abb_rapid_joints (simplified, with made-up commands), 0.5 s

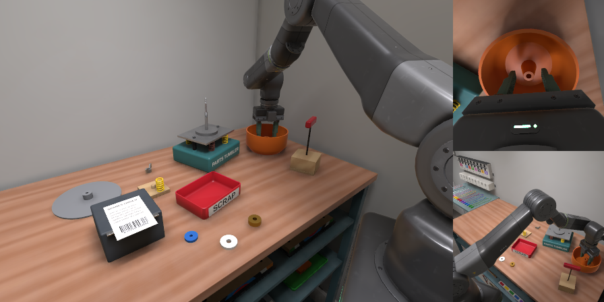R joints 39 69 47 0 63 6, 550 -488 52, 0 0 -100, -71 -70 0, 54. Torso joints 503. Base. Camera 183 348 402, 50 -76 -42, -83 -56 0
MoveAbsJ [39.4,69.5,46.9,0.0,63.3,6.1], v10, fine, tool0;
g_MoveTo 53.7;
Set_torso [503.4];
Set_base [0.0,0.0,0.0];

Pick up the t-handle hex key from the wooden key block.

MoveAbsJ [39.6,63.8,47.1,0.0,68.9,9.6], v150, fine, tool0;
g_MoveTo 43.7;
Set_base [0.0,0.1,0.0];
